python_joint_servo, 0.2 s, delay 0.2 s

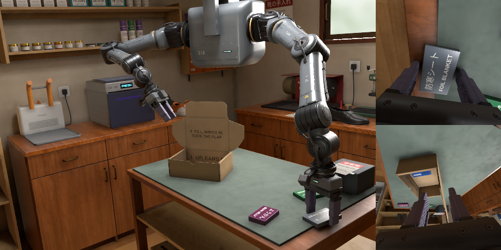R joints 68 65 -90 135 -52 -1 52, 291 -124 1052, -8 57 -82, -98 -18 -2, 40. L joints 71 46 -123 40 -47 23 -109, 498 576 854, 0 0 -100, -45 -89 0, 73. Torso joints 717. Base. Camera 1471 839 1359, -79 -58 -22, -58 81 -7
right.servo_j([1.187, 1.138, -1.578, 2.351, -0.907, -0.020, 0.901])
right.gripper.move(0.040)
left.servo_j([1.238, 0.799, -2.139, 0.704, -0.817, 0.404, -1.902])
left.gripper.move(0.073)
torso.move(0.717)
base.move(0.000, 0.000, 0.000)

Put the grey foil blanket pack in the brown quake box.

right.servo_j([1.187, 1.138, -1.578, 2.351, -0.906, -0.020, 0.901])
left.servo_j([1.236, 0.795, -2.141, 0.693, -0.816, 0.412, -1.905])
left.gripper.move(0.067)
